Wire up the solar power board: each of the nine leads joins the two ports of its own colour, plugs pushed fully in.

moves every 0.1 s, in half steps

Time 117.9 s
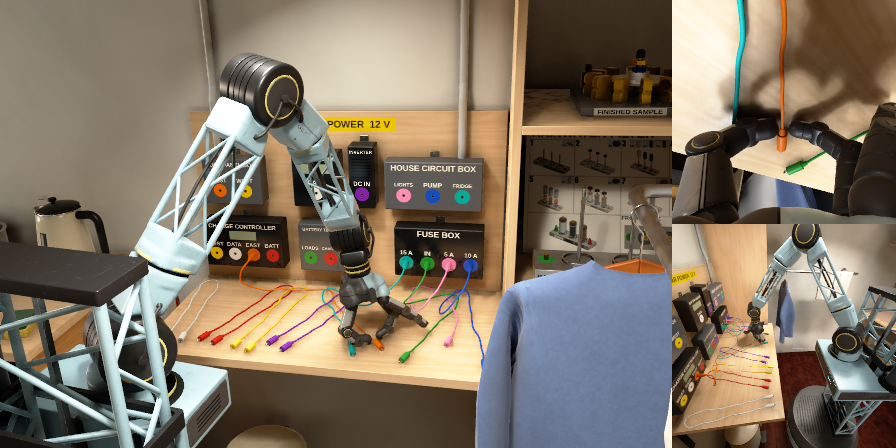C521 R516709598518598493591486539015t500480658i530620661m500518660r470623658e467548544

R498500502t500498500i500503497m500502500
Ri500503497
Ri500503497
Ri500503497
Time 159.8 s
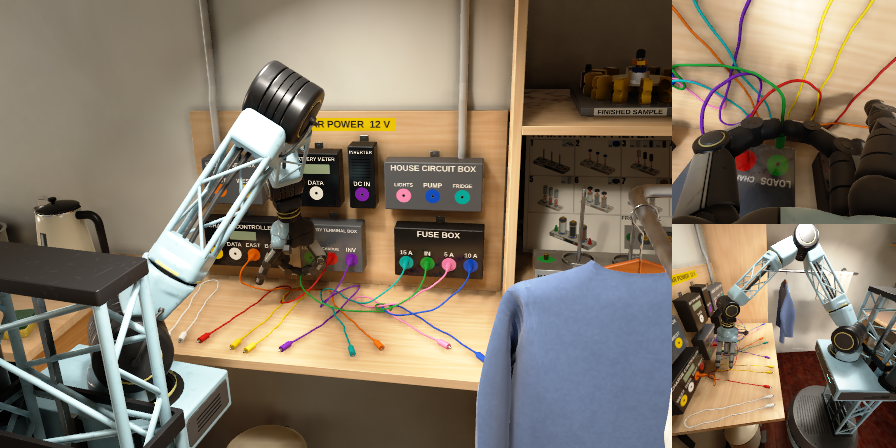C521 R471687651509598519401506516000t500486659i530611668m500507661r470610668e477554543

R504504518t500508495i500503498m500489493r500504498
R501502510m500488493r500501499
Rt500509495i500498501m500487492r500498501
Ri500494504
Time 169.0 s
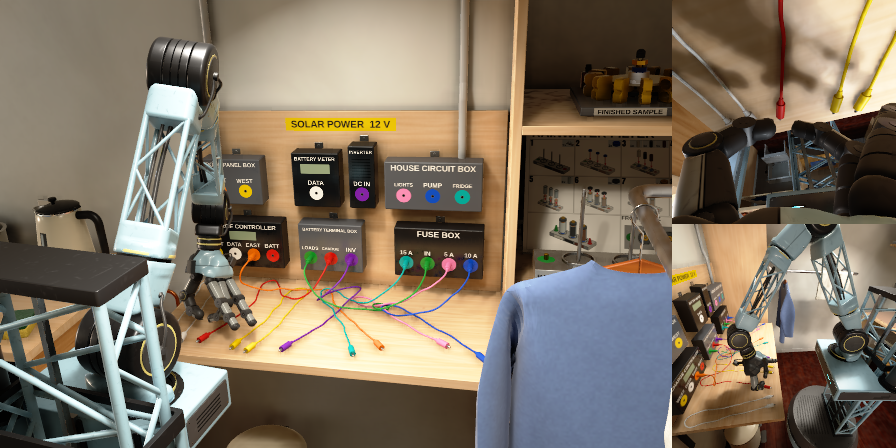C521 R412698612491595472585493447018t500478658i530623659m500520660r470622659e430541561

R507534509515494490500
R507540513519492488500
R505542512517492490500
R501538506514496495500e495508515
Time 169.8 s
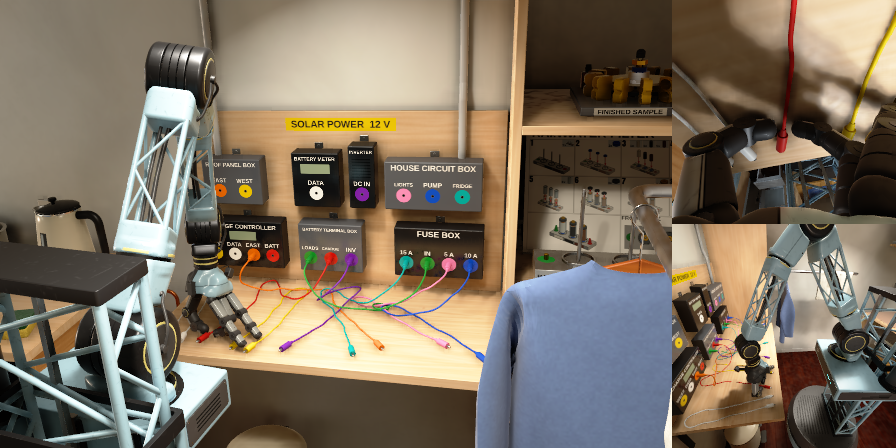C521 R414710615499599485587494451017t500479656i530623659m500519660r470622659e428543566

hold
R500504498t500499502
R502504498t500502502i500502498m500496500r500502498
Rt500503502m500495500
Rt500504501m500495500
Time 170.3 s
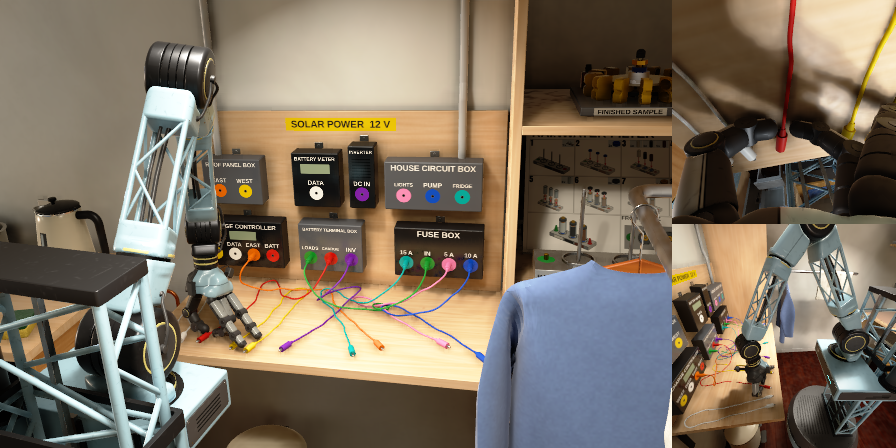C521 R414710615498599485587494451012t500480657i530622659m500516660r470621660e428543566

Rm500495500r500503497
Rt500503501m500495500
Rm500495500
Rt500503501m500495500
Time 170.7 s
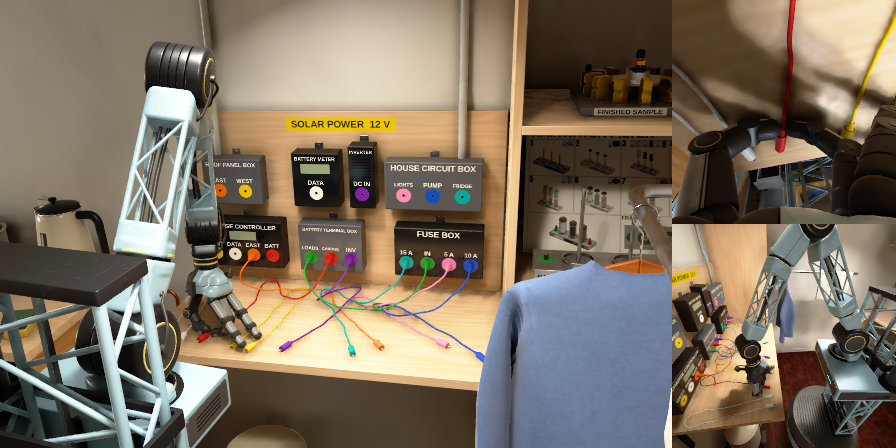C521 R414710615499599485587494451004t500483657i530622660m500511660r470621660e427543566

Rt500503501m500495500
Rt500503501m500499500
Rt500502499i500502498m500495497r500503497
R498500500i500501499m500494497r500502498
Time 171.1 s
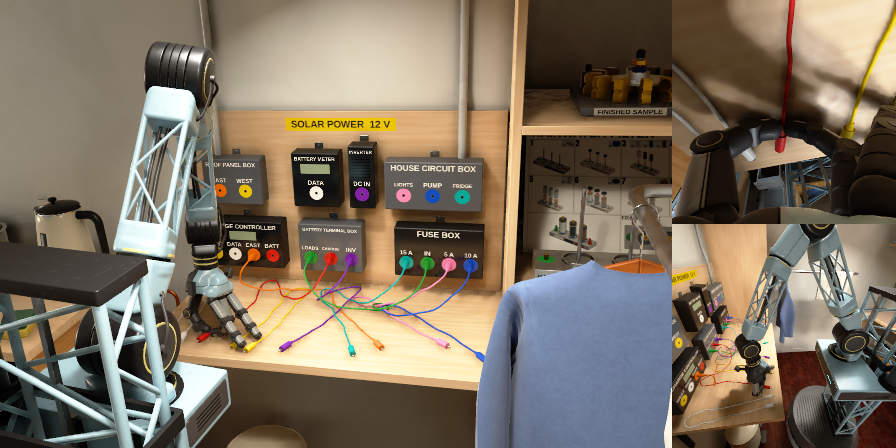C521 R414710614499599485587494451001t500485657i530621660m500509660r470620661e427543566

R500488500i500500499r500501499
R500474500i500500499r500501499
R502460500i500501499
R502456504i500502498r500501499
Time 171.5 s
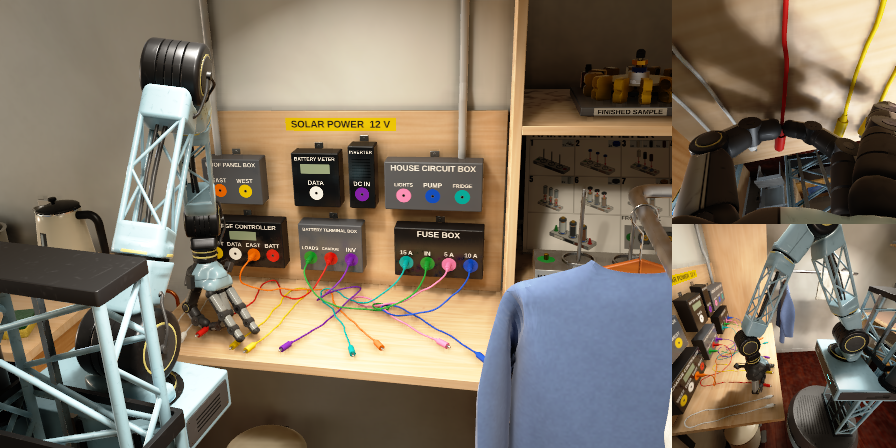C521 R414704615499599485587493451000t500484657i530617664m500508660r470618663e427541562

R503458506t500503499i500502498r500501499
R502472504
R502486500
Ri500504497r500502498
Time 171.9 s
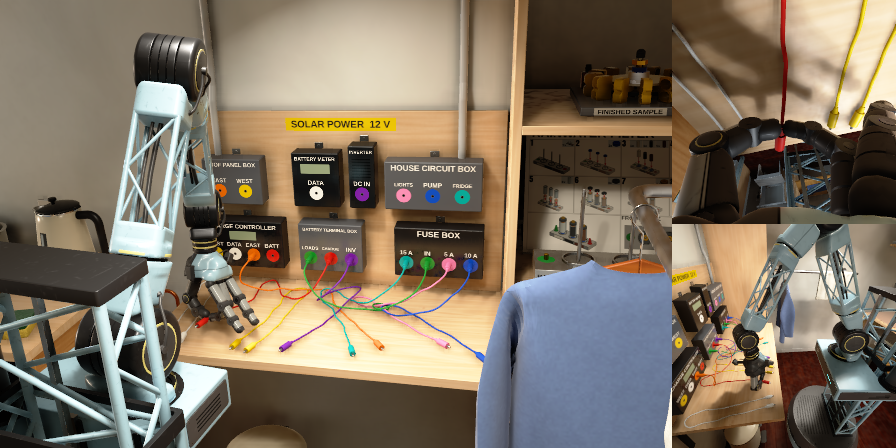C521 R414699615499599484587493451000t500485657i530614666m500508660r470616664e425538558

hold
hold
R502490502500492500500
R504478504500484500500
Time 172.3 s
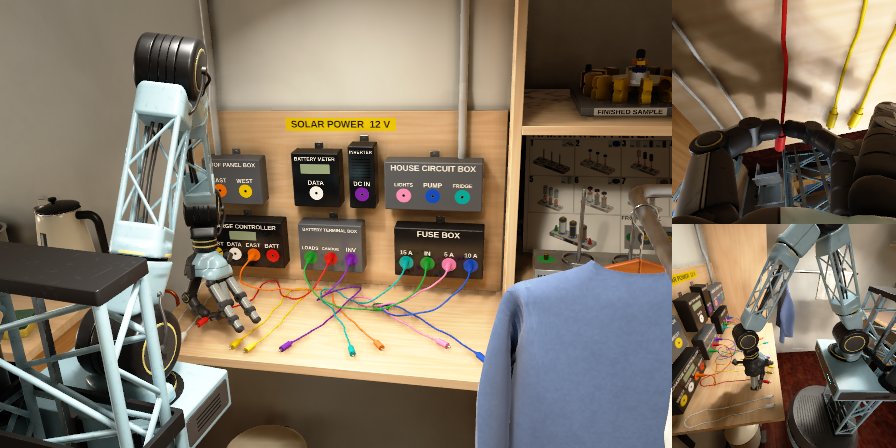C521 R415698615499599484588493454000t500485657i530619663m500508660r470614666e425538557

R507462507502470502500
R511452509502458502500
R515452511500446504500e511486467
R515458511500438504500e513490473
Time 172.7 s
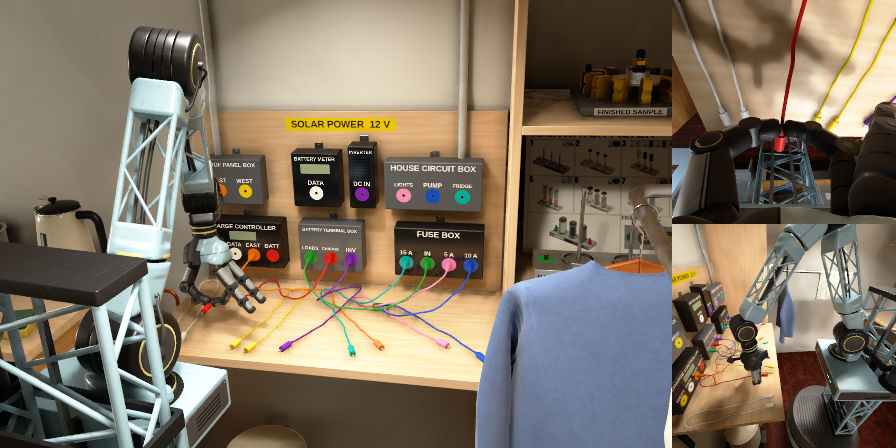C521 R416690617502599486597495478000t500485657i530619662m500508660r470614666e426535551

R515468513500436504500i500501499r500506495e512494479
R515474513500436502500e509496485
R513478513498436502500
R515482513498436502500i500502498
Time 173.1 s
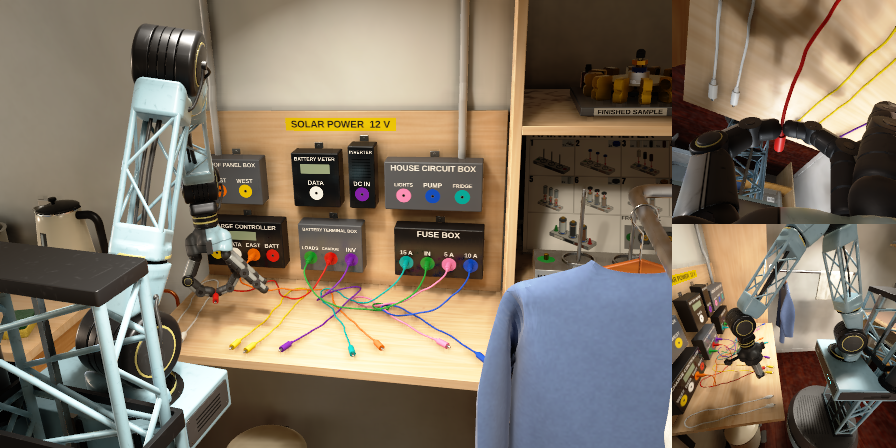C521 R420684620507599487596497528000t500485657i530617664m500508660r470615665e428534548

R515484513500436502500r500505496
R515486513500436502500
R516488514498436502500r500505496
R516490514498436502500
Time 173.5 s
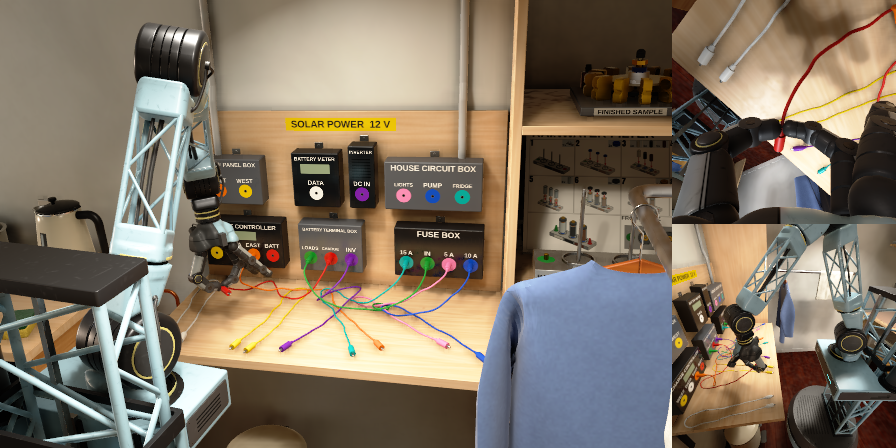C521 R423681623510599491574499567000t500485657i530616665m500508660r470619662e430533546

R516492514498436502500e519502492
R516492514500436502500e521502492
R516494514500436500500e521502494
R516494516498436500500e520502496
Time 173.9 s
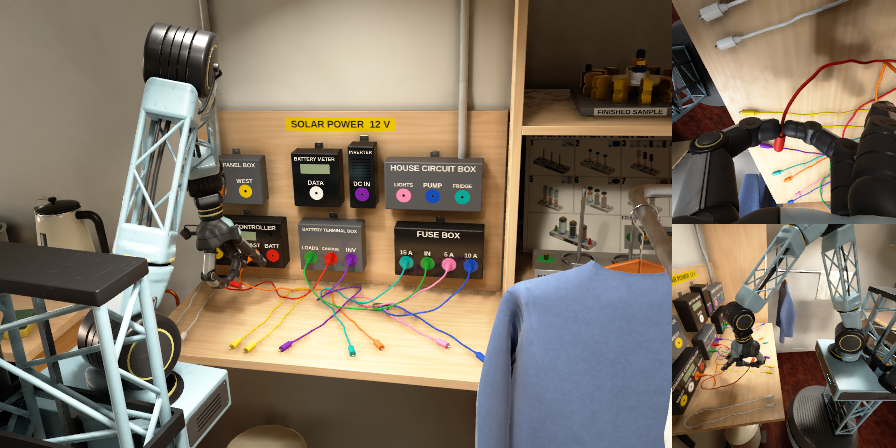C521 R426680626513599495537499593000t500485657i530616665m500508660r470620661e434534544

R514496517498436500500e522504496
R516498516498438502500i500505496
R516498516498438502500
R518498518498436500500
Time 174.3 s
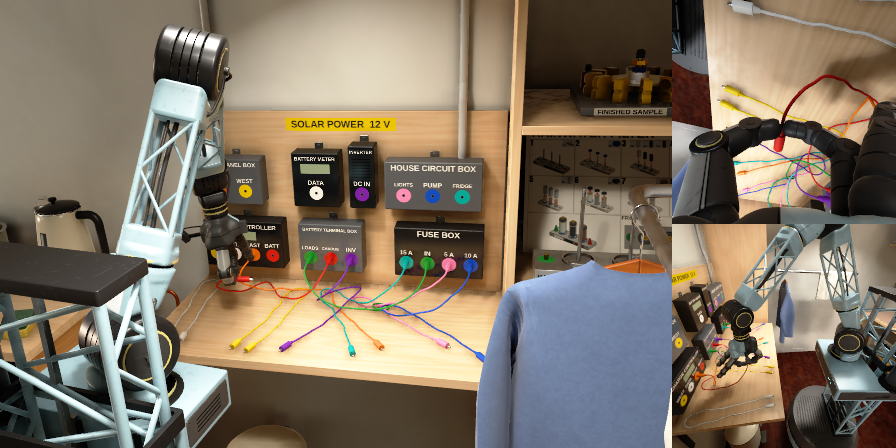C521 R429679629513599500493501600000t500485657i530619662m500508660r470620661e438535544

R516498520500436500500
R516500520500436500500
R518502520498436500500e540514500
R518504522498436498500e545518503
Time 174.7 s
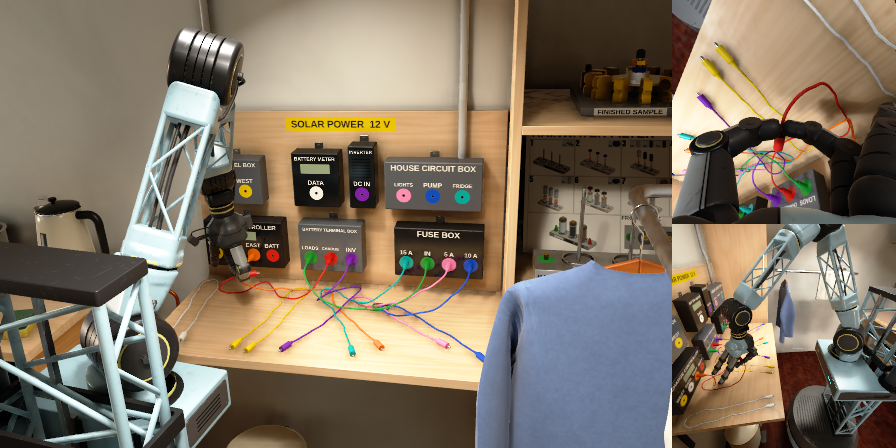C521 R433679633513599504450503587000t500485657i530620661m500508660r470620661e444537543

R517504526500436498500
R517504528500436498500
R519508532498436498500
R522512538498436498500
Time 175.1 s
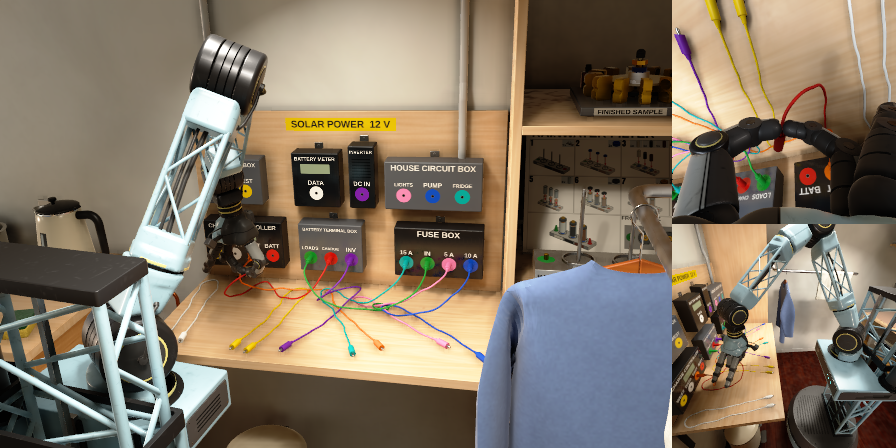C521 R437681640511599508417505556000t500485657i530620661m500508660r470620661e454541545

R523516548500436498500
R526520558500438498500e570552533
R527526570500448498500e567560545
R526528576500462498500e552560553
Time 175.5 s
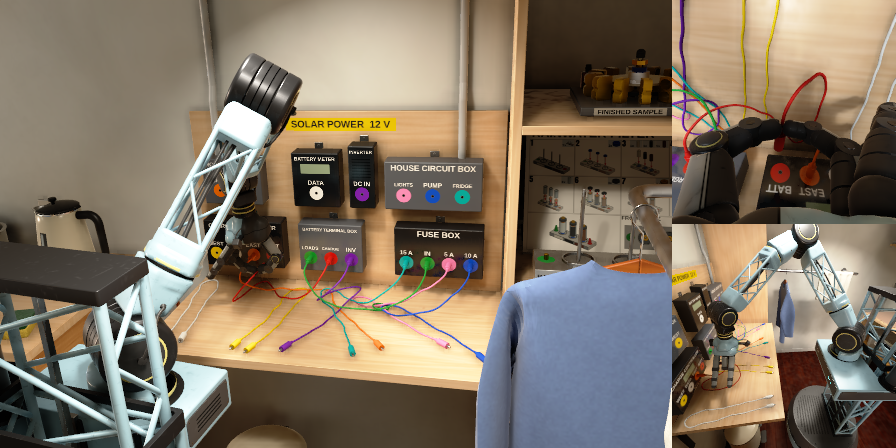C521 R442685652508599511402506520000t500485657i530620661m500508660r470620661e467551552

R516520561502480498500e527544544
R508512539
R504504520
R501502510
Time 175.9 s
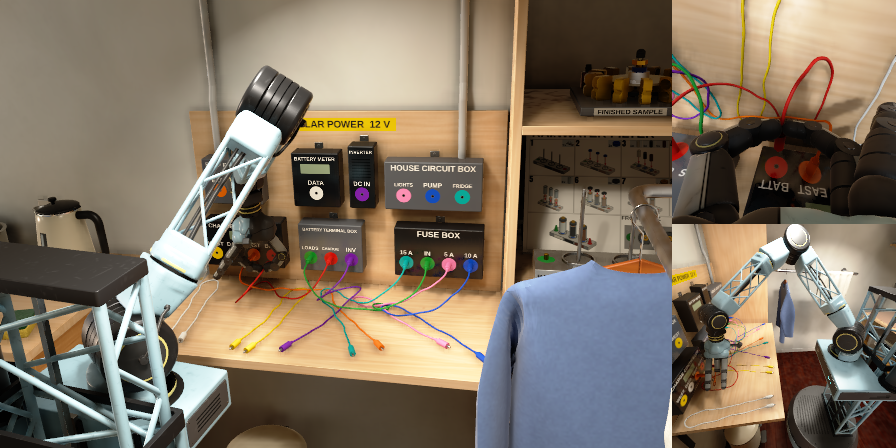C521 R444687660508599512401506514000t500485657i530620661m500508660r470620661e471558558

R500500504i500499500r500499500
hold
Ri500499501r500499501
hold
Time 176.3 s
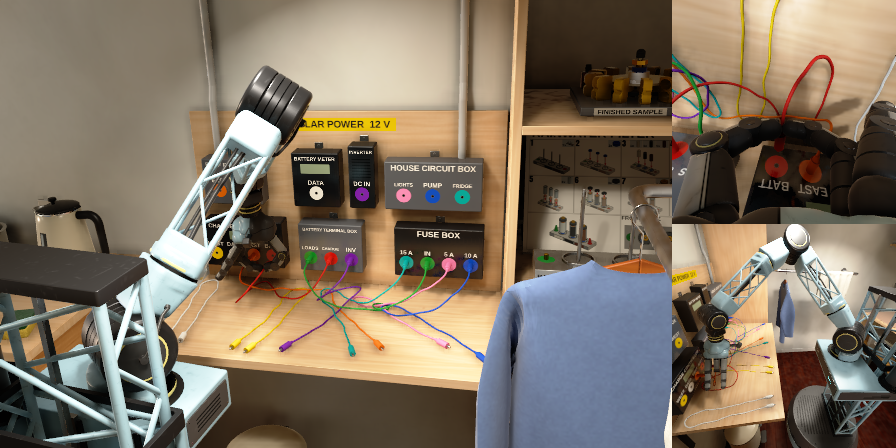C521 R444687660508599513401507514000t500485657i530616665m500508660r470616665e471558558

hold
R501492510
R502486522
R503488526502500498500
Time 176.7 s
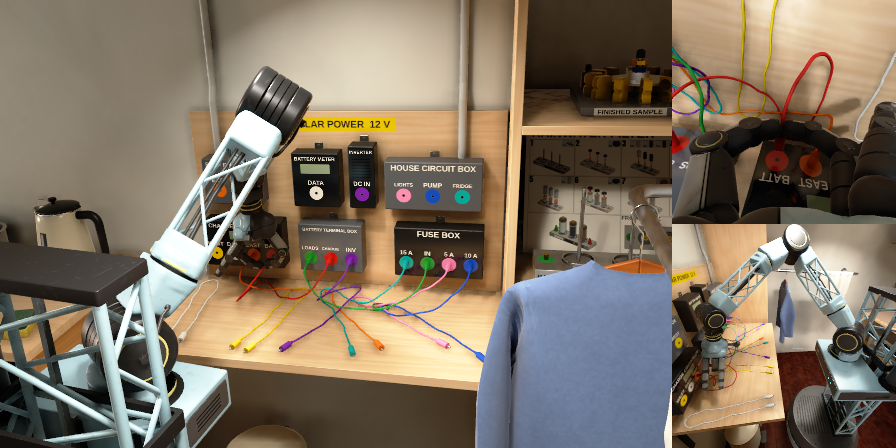C521 R444686662508599513401507514000t500485657i530619662m500508660r470619662e471558559

R504494524
R504498520
R506498518
R504500516
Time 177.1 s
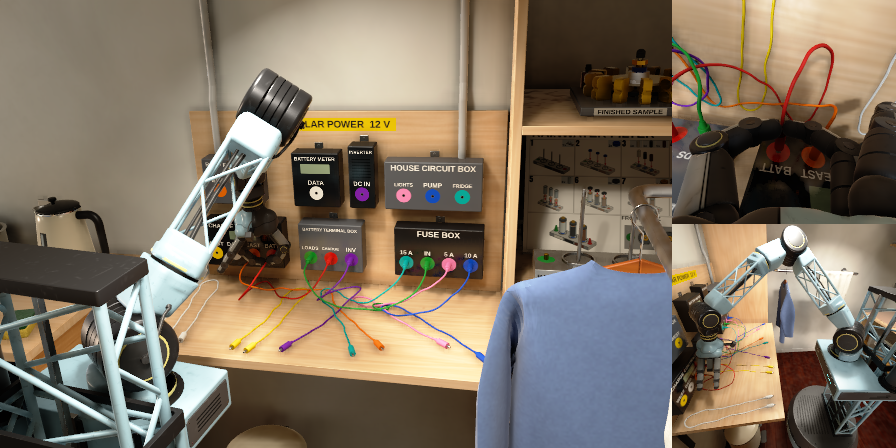C521 R445685666509599513401507514000t500485657i530619662m500508660r470619662e471560561

R501500512
R501500508
hold
Rm500494497
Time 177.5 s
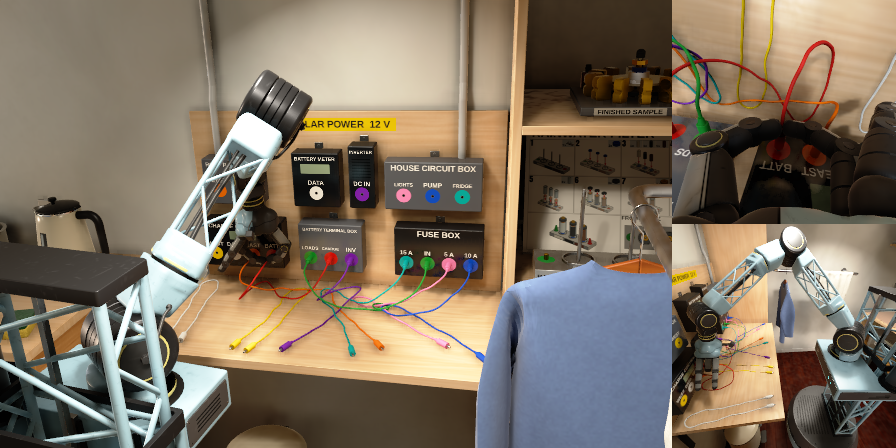C521 R445685668509599513401507515000t500485657i530619662m500508660r470619662e471560563

R500500502t500503499i500499500r500499500
Rt500504498i500498501m500493496r500498501
Rm500492495
Rt500505498i500494504m500491495r500494504
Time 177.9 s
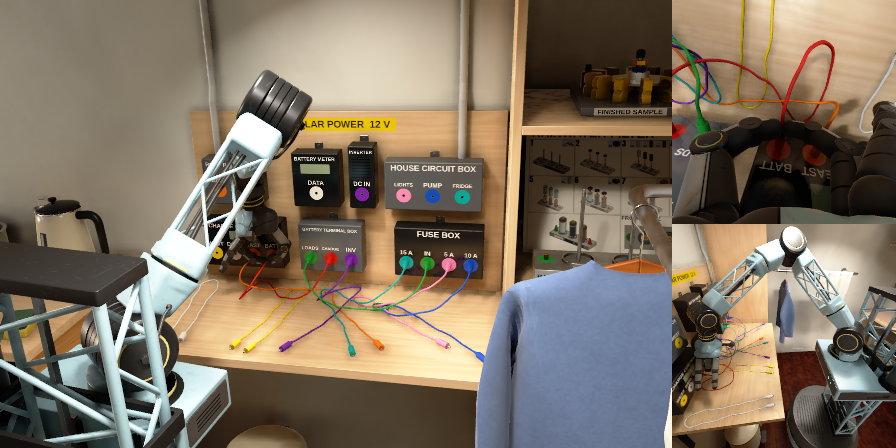C521 R445685668509599513401507515000t500485657i530617663m500508660r470617663e471560563

hold
Rt500506497m500490494
R500500502502500500500m500489494
R500500504506500499500t500507497
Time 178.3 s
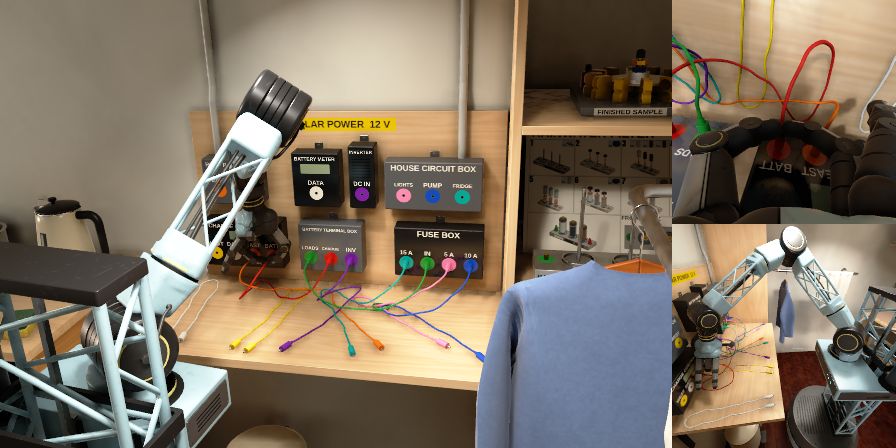C521 R445685668509599514401507515000t500485657i530611667m500507660r470611667e470560562

R501500508508500499500m500488493
R503500512508500499500t500508496m500487492
R504500516t500509496m500486492
R504500516t500509495i500499501m500486491r500499501
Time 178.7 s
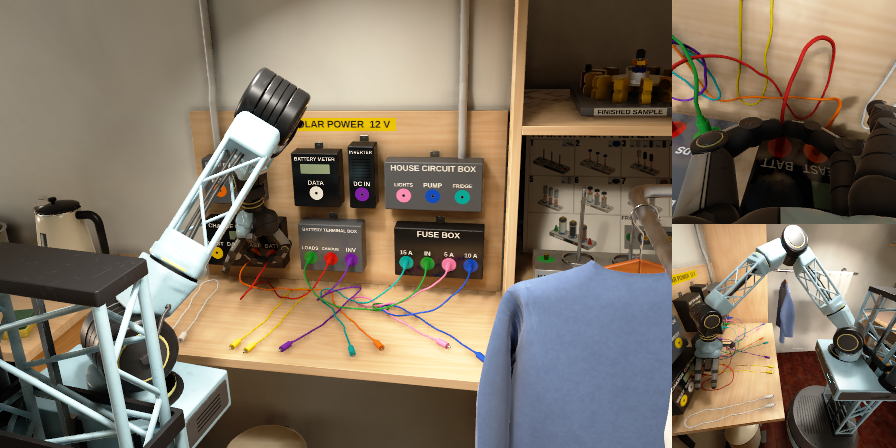C521 R446685669510598518401507515000t500485658i530611667m500507660r470611667e470559562

R502498518502498500500
R502498520t500510494i500498501m500484490r500498501
hold
Rt500511494i500498501m500483489r500498501
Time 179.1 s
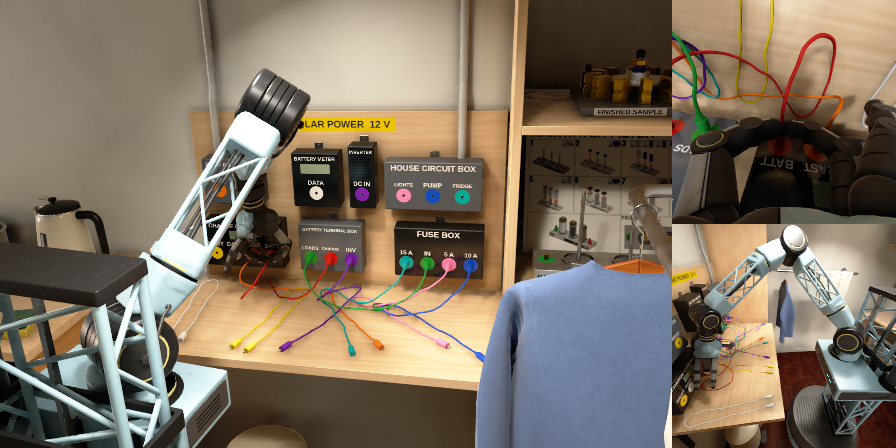C521 R446685670510598518401507515000t500485658i530609668m500507660r470609668e470560562

R501498514
Rt500512493i500498501m500481488r500498501
hold
Rt500513493i500497502m500480487r500497502
hold
Rt500513492m500479486
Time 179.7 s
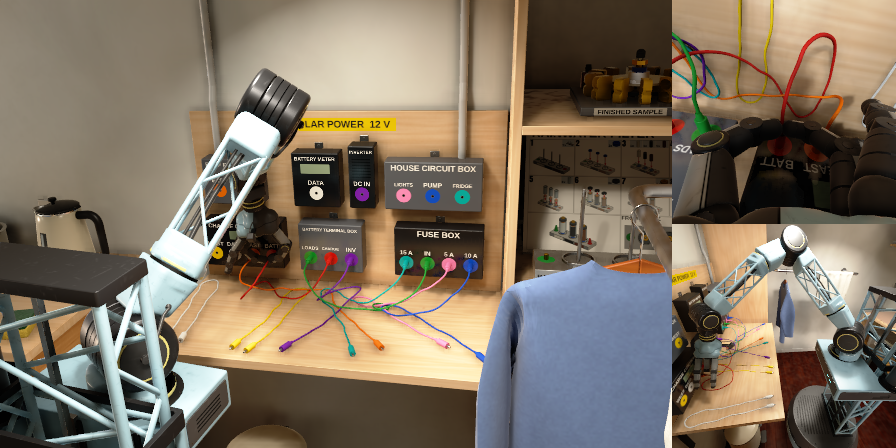C521 R446685670510598518401507515000t500486658i530606670m500507660r470606670e470560562

R501498508t500508494i500504498m500486490r500504498
R498498504t500499498i500513491m500501497r500513491
R498498502t500493501i500517488m500511500r500517488
R498496498t500492501i500515489m500513501r500515489
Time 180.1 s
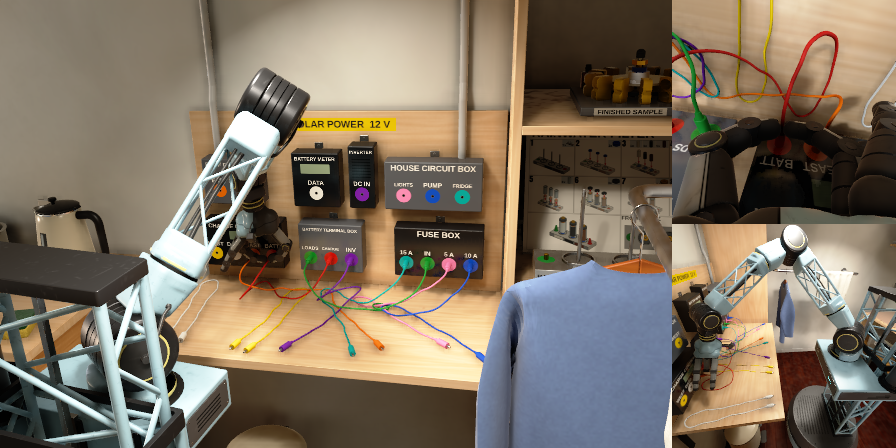C521 R446685670510598519401507515006t500483658i530619661m500512659r470620661e470559562

R499488490t500493501m500512502
R496480482t500497500m500505501
R493470473m500501500e499480470
R488464461500504500500i500502498r500502498
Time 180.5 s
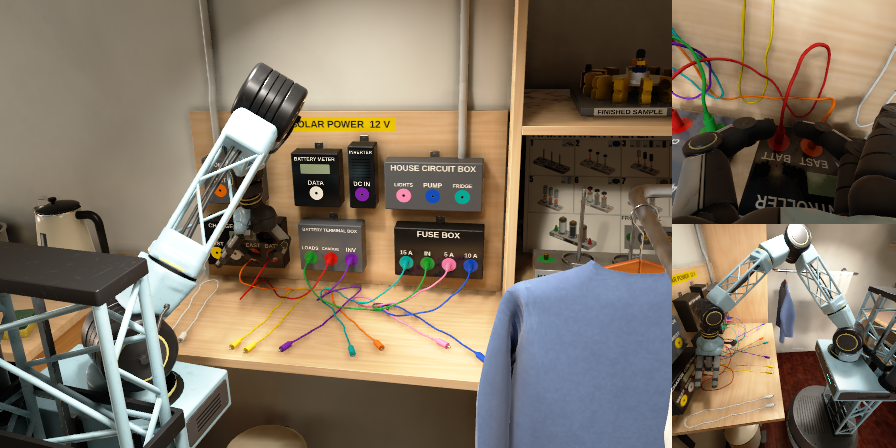C521 R445681666510598519401507515018t500478658i530623659m500520660r470623659e469556558

R480454442500516502500
R466448427502530502500
R459458430502548502500i500503497r500503497
R458474442502564504500
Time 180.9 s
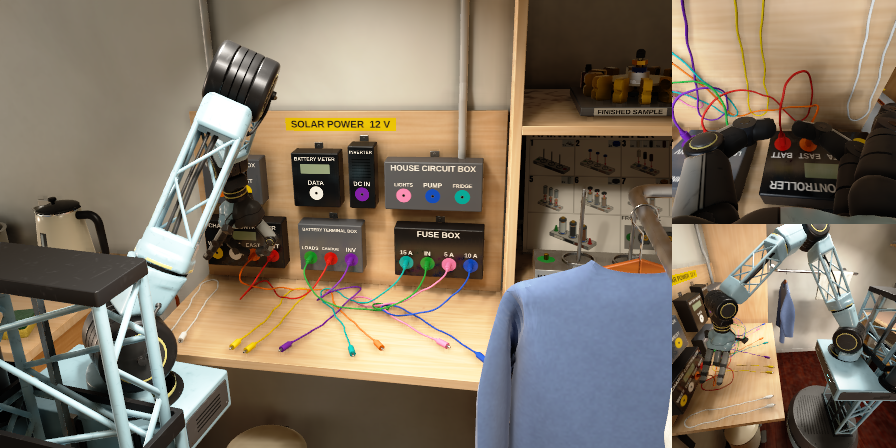C521 R438672653514597518408506539018t500478658i530623659m500520660r470623659e459544547

R458490460502572504500e427462489
R460496466502572502500e434474501
R461498470502572500500e441482510
R463502474502572500500
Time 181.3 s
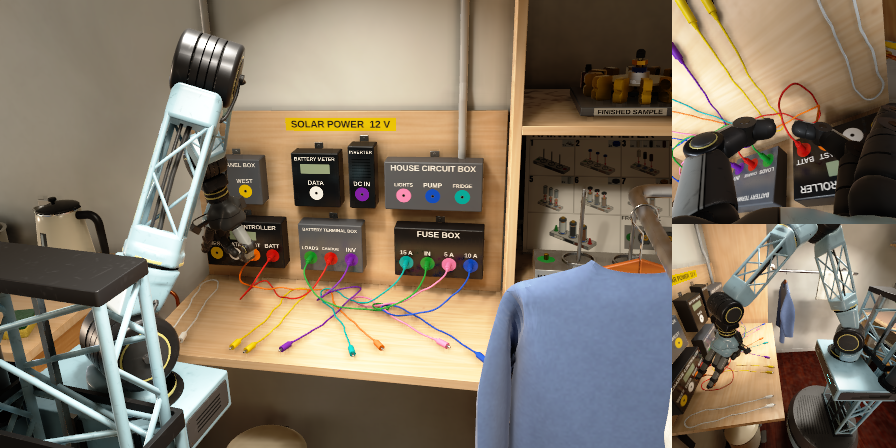C521 R430671646520597512438503579018t500478658i530622659m500520660r470622659e444538546

R463504476502572500500
R464506478502572500500
R464508478502572498500
R464508478502572498500e470502525
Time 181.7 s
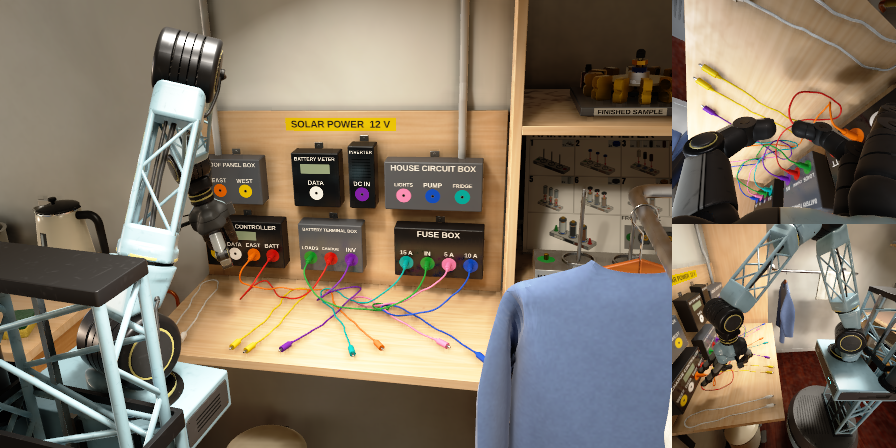C521 R423673641525597503484501599018t500478658i530622659m500520660r470622659e435537550

R464510480502572498500e477506527
R466512479502572498500e479508526
R466514479502572498500e479508526
R466514479502572496500e481508526
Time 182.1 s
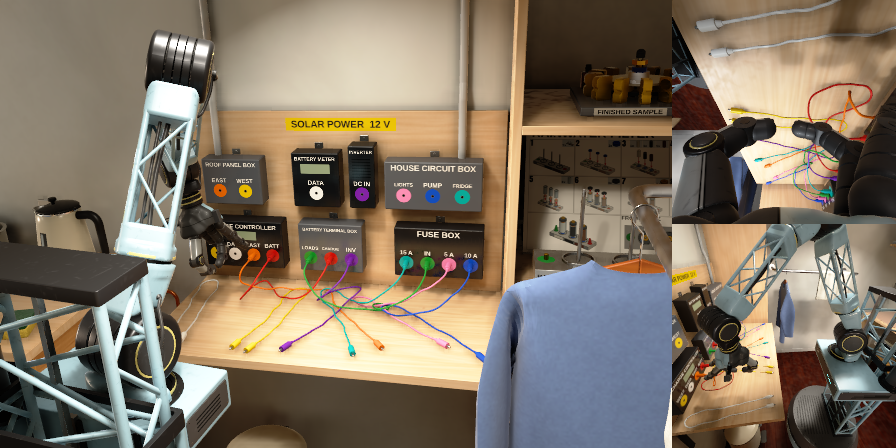C521 R416675636524597492534499594018t500478658i530622659m500520660r470622659e430538555

R466516477502572496500
R466520477502572496500
R466520477500572498500
R465522475500572498500
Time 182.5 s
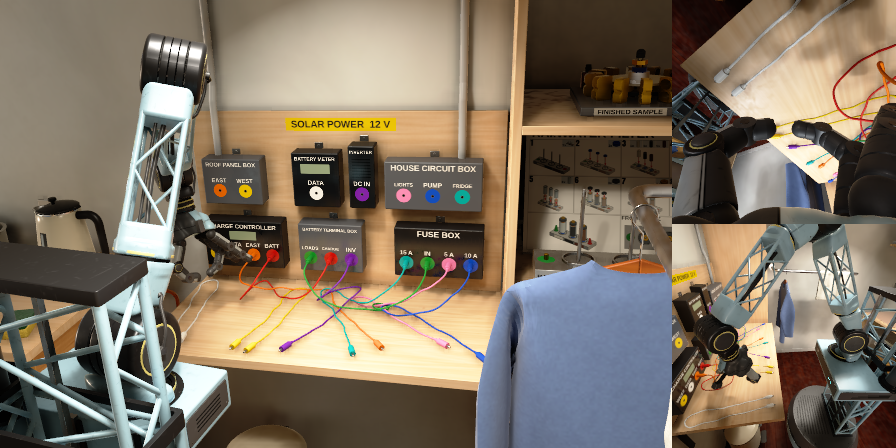C521 R409679632520596481576497565018t500478658i530622659m500520660r470622659e426539560

R467526473500572496500
R467530469500572496500e492508519
R464536463498572496500e496508519
R467544455498568496500e496508517
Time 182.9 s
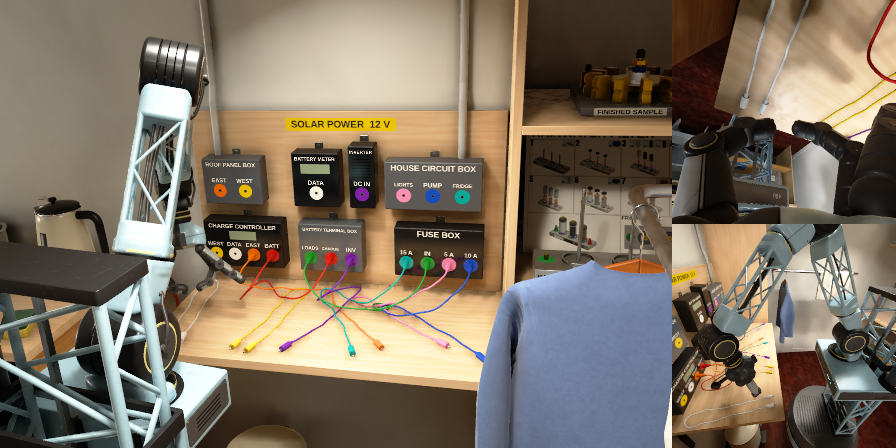C521 R402686625511596472598495520018t500478658i530622659m500520660r470622659e424541564

R471552449498556496500
R478556446498542496500
R488546457498524498500
R495530472
